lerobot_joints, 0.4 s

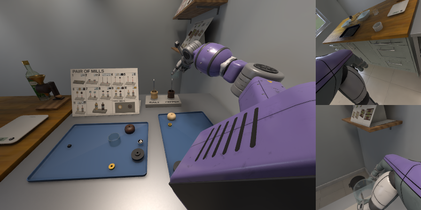R joints -30 96 67 65 60 -58 91, 513 -725 1146, 65 0 -76, -1 -100 0, 32, tips 15 14 124, 15 77 125, 7 45 63, -10 43 55. L joints 13 66 65 113 81 -108 1, 328 498 1136, 0 0 -100, -100 0 0, 96, tips 15 12 123, 21 -106 124, 4 -106 125, -13 -107 122. Torso joints 436. Base. Head -52 31. Camera 141 -71 1343, 53 -67 -51, -78 -62 0
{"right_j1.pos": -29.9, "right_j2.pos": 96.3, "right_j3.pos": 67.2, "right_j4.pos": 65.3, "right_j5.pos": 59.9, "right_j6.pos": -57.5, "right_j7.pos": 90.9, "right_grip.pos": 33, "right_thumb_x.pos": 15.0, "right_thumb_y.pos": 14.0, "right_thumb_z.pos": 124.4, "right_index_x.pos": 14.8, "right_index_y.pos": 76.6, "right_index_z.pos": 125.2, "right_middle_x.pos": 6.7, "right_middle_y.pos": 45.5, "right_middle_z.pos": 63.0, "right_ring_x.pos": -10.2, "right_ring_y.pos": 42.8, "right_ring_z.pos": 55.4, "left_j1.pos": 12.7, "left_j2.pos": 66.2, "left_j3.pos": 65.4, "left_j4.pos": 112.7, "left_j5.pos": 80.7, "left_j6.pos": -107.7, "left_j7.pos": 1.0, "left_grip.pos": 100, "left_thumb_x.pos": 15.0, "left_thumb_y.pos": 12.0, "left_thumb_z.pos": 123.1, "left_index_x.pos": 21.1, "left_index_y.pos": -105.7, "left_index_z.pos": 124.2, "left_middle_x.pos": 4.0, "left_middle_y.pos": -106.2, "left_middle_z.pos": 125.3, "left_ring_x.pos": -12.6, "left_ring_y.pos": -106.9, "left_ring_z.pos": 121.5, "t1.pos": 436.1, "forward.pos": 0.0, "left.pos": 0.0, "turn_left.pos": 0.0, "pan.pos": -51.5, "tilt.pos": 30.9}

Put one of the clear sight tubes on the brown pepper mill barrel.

{"right_j1.pos": -39.8, "right_j2.pos": 107.5, "right_j3.pos": 70.3, "right_j4.pos": 45.8, "right_j5.pos": 67.2, "right_j6.pos": -51.0, "right_j7.pos": 86.7, "right_grip.pos": 17, "right_thumb_x.pos": 15.0, "right_thumb_y.pos": 30.0, "right_thumb_z.pos": 122.4, "right_index_x.pos": 16.4, "right_index_y.pos": 61.9, "right_index_z.pos": 122.6, "right_middle_x.pos": 6.7, "right_middle_y.pos": 44.7, "right_middle_z.pos": 63.5, "right_ring_x.pos": -10.2, "right_ring_y.pos": 42.4, "right_ring_z.pos": 55.6, "left_j1.pos": 12.7, "left_j2.pos": 66.2, "left_j3.pos": 65.5, "left_j4.pos": 112.8, "left_j5.pos": 80.8, "left_j6.pos": -107.8, "left_j7.pos": 1.0, "left_grip.pos": 100, "left_thumb_x.pos": 15.0, "left_thumb_y.pos": 12.0, "left_thumb_z.pos": 123.1, "left_index_x.pos": 21.1, "left_index_y.pos": -105.6, "left_index_z.pos": 124.2, "left_middle_x.pos": 4.0, "left_middle_y.pos": -106.2, "left_middle_z.pos": 125.3, "left_ring_x.pos": -12.6, "left_ring_y.pos": -106.9, "left_ring_z.pos": 121.5, "t1.pos": 435.8, "forward.pos": 0.0, "left.pos": 0.0, "turn_left.pos": 0.0, "pan.pos": -51.5, "tilt.pos": 30.9}
